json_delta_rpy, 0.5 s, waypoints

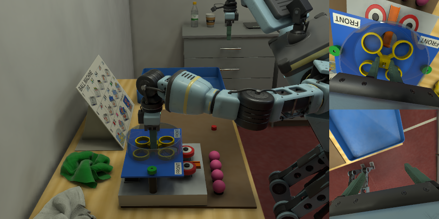R 380 -486 291, 0 0 -100, 0 -100 0, 110. L 618 408 147, 0 0 -100, -14 99 0, 26. Base. Camera 413 1374 728, 15 -89 -42, -99 -16 -3

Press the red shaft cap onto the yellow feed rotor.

{"right": {"position": {"x": -0.1, "y": 0.1, "z": 0.2}}, "left": {"position": {"x": 0.3, "y": -0.3, "z": 6.3}, "grip": 0.37}, "base": {"forward": 0.0, "left": 0.1, "turn_left": 0.0}}
